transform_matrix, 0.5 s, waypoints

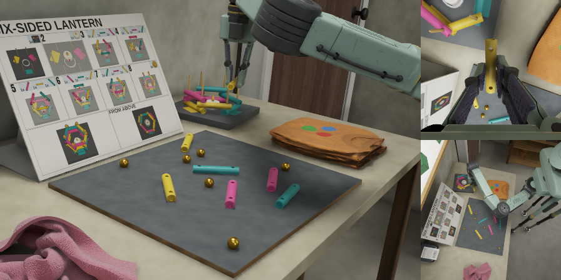R 685 -110 136, -1 0 -100, -99 -11 1, 16. Base. Camera 312 1091 415, 31 -89 -33, -93 -36 8
matrix: 0.111 -0.994 -0.007 0.685 -0.994 -0.111 0.000 -0.110 -0.001 0.007 -1.000 0.136; gripper: 0.016
base: 0.000 0.000 0.000

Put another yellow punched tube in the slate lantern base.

matrix: -0.089 -0.996 0.001 0.716 -0.996 0.089 -0.001 -0.206 0.001 -0.001 -1.000 0.140; gripper: 0.012
